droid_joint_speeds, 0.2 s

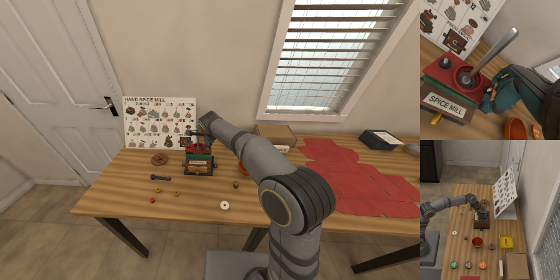R joints -14 16 17 86 -25 53 50, 516 202 127, -9 9 -99, 98 -15 -10, 15, tips 14 21 90, 14 59 91, 6 37 60. Torso joints 447. Base. Camera 25 165 571, 78 5 -63, 6 -100 0

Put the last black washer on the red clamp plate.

[0.01, -0.01, 0.02, -0.15, 0.04, 0.14, -0.12, 0.80, 0.000, 0.000, 0.000, 0.000, 0.000, 0.000, 0.000, 0.001, 0.005, 0.000, 0.000, 0.000, 0.00]
